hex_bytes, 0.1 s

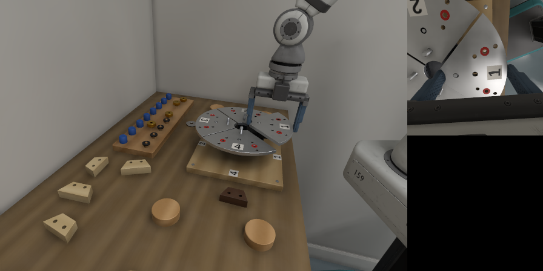R 190 270 538, 0 100 0, 97 0 -24, 105. Base. Camera 388, 3 51 86, 100 -6 0

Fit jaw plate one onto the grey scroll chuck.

7FB80182880080080022E800800800
